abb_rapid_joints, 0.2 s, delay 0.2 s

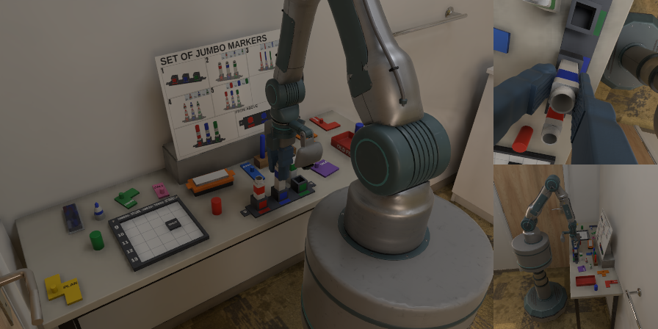R joints 17 32 135 0 13 -95, 389 -110 93, 0 0 -100, -98 21 0, 23. Torso joints 251. Base. Camera -233 610 784, 60 -56 -57, -70 -72 -2
MoveAbsJ [17.0,32.4,134.5,0.1,13.2,-95.2], vmax, fine, tool0;
g_MoveTo 23.3;
Set_torso [251.1];
Set_base [0.0,0.0,0.0];

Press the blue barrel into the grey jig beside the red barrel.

MoveAbsJ [16.6,34.1,134.3,-2.2,11.8,-92.5], vmax, fine, tool0;
g_MoveTo 7.2;
Set_base [0.0,-0.1,0.0];
